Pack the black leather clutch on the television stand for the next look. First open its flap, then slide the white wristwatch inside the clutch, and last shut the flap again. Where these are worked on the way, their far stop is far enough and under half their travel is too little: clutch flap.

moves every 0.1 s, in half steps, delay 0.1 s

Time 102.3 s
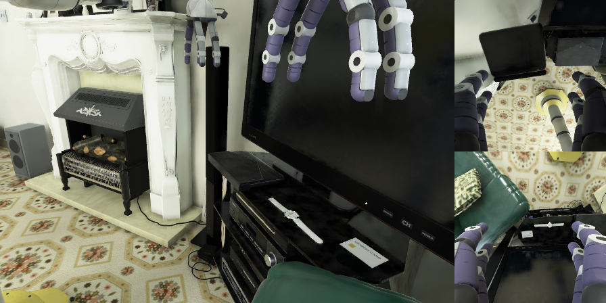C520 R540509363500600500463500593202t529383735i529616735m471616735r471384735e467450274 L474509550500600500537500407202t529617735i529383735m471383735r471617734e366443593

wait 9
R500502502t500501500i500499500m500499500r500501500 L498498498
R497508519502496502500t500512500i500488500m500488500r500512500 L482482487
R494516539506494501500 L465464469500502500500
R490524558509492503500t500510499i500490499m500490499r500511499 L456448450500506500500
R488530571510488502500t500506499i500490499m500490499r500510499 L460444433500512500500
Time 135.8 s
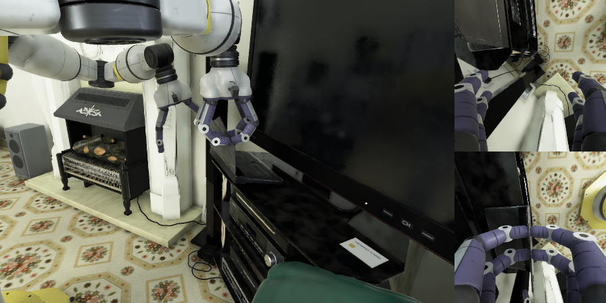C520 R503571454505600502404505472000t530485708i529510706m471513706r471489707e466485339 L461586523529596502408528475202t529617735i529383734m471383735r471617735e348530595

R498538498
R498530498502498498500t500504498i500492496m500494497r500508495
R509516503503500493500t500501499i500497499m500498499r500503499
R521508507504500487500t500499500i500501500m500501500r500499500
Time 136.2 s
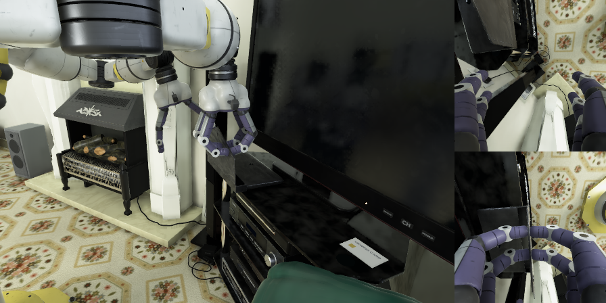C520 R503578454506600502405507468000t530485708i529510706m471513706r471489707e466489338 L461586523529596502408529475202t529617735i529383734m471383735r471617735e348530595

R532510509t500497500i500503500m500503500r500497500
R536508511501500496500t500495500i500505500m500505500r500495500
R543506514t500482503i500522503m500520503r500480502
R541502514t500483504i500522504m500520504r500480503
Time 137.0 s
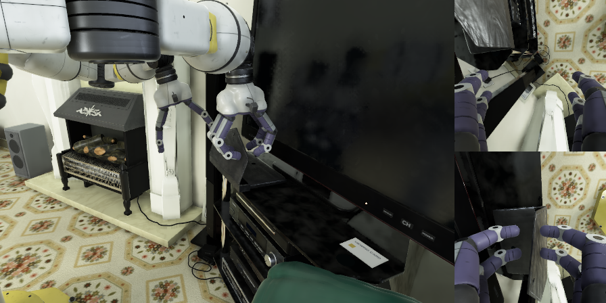C520 R519581459510599504406511468043t530465712i529534710m471535710r471466710e464491347 L461586523529596502408528475202t529617735i529383734m471383735r471617735e348531594

R530522510
R527522506
R527514502
R532504495
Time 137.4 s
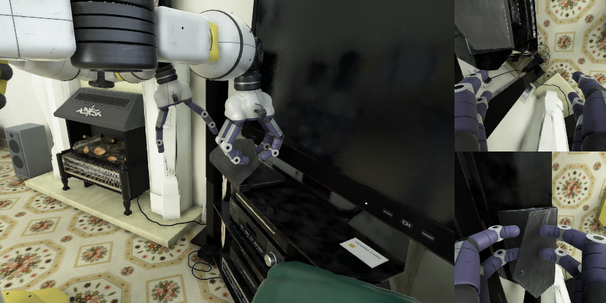C520 R525586461510599504406511468043t530465711i529534710m471534710r471466710e461494353 L461586523529596502408528475202t529617735i529383734m471383735r471617735e348531594

R531490475502500498500i500501501
R529478451
R528466431
R525458421
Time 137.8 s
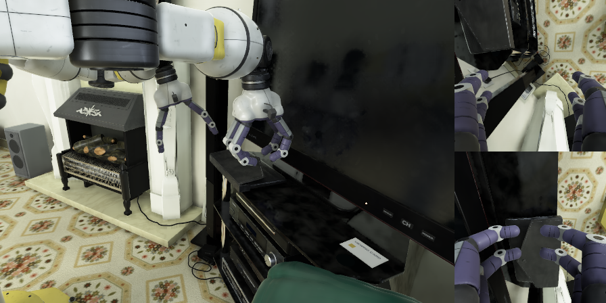C520 R532583454512599504406513468044t530465711i529534711m471534710r471466710e462494350 L461586523529596502408529475202t529617735i529383734m471383735r471617735e348530595

R514452421
R507446422499502504500t500497502i500506507m500506507r500494507
R491440425497504507500t500493514i500512521m500512521r500488521
R475442431498504510500t500472523i500520519m500520519r500480519
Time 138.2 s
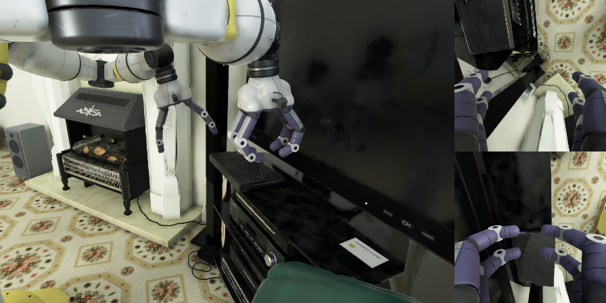C520 R534572437513599505406513469050t530463713i529539716m471539715r471461716e468487331 L461586523529596501408529475202t529617735i529383734m471383735r471617735e347530595

R466442436496506513500t500462518i500528512m500528512r500472512
R459440439494506515500t500459508i500539505m500539506r500461506
R456446450494506515500t500468501i500542503m500541503r500459503
R459454458494506513500t500468500i500534501m500541501r500459501
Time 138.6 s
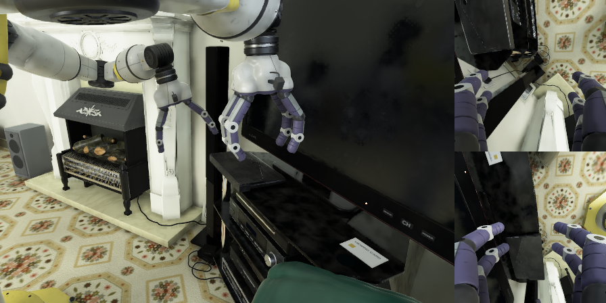C520 R526559423507600503404507473135t530417735i529578735m471578735r471421735e470480315 L461586523529596501408529475202t529617735i529383734m471383735r471617735e347530595

R469466468496506511500t500471499i500525500m500531499r500469499
R477476479496504511500t500479499i500519499m500518499
R486488488t500492500
Rt500500501
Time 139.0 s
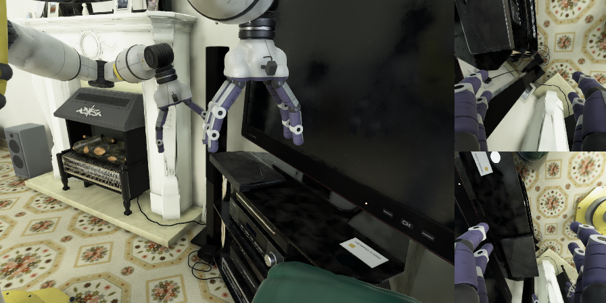C520 R520552417502600501403502476202t530383734i529614735m471616734r471384734e471477309 L461586523529596502408529475202t529617735i529383734m471383735r471617735e348530595

Rt500501500i500501500
hold
hold
hold
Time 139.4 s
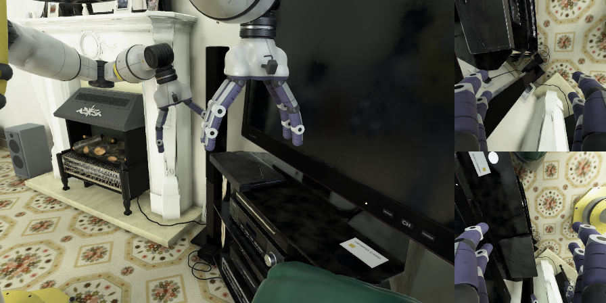C520 R519552417500600500403500476202t530384734i529617734m471617734r471383734e471476310 L461586523529596502408528475202t529617735i529383734m471383735r471617735e348530595

hold
hold
hold
hold
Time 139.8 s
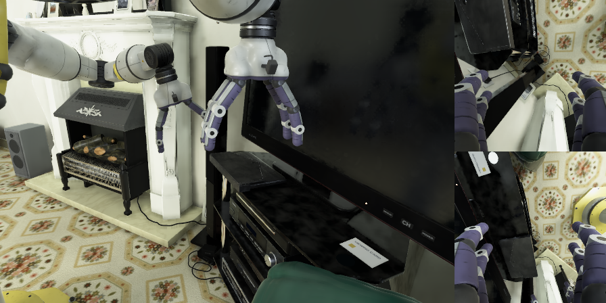C520 R519552417500600500403500476202t530383734i529617734m471617734r471383734e471476310 L461586523529596502408528475202t529617735i529383734m471383735r471617735e348530595

hold
hold
hold
hold
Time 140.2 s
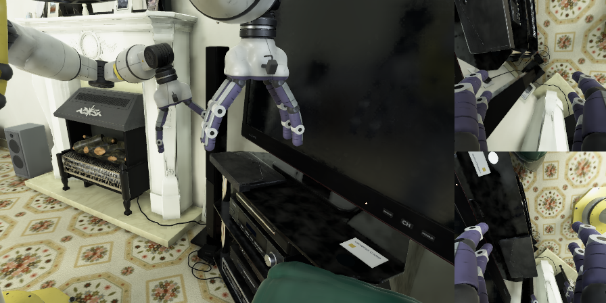C520 R519552417500600500403500476202t530383734i529617734m471617734r471383734e471476310 L461586523529596502408528475202t529617735i529383734m471383735r471617735e348530595

done
